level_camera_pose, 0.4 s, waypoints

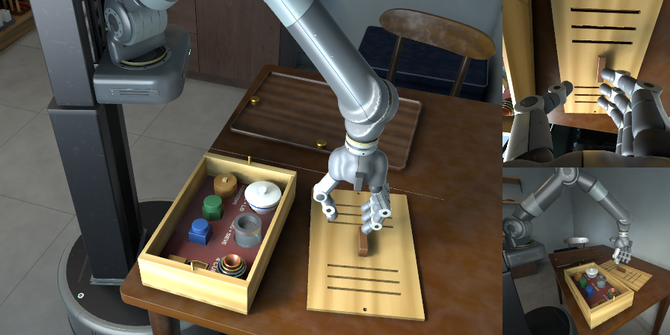R 212 821 836, 0 100 0, 99 0 -13, 48, tips 0 -37 176, 30 34 178, 0 35 178, -30 34 178. Base. Camera 936, 0 64 77, 100 -1 0
R553705459500600500599500487048t500500500i500500500m500500500r500500500 B500500500

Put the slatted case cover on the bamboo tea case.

R562713461504600500599496489048
